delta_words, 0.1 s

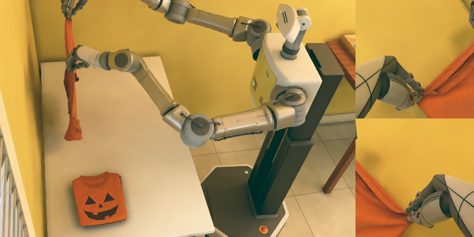R -328 1074 1553, -44 82 -36, -64 -57 -52, 0, tips 17 43 135, 26 54 136, 9 55 136, -11 51 132. L -255 1074 1232, -55 82 15, 79 57 -22, 0, tips 18 -47 133, 28 -57 136, 3 -51 135, -12 -50 131. Base. Camera 2365, 9 72 68, 99 -12 0

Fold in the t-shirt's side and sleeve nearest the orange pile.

R left 1 down 7 tipnear 1 cw 1 tipleft 1 open 1t505540478i493480490m496486493r500501500 L left 1 down 7 tipleft 1t504466481i491525488m502510494r500498500 B500500500
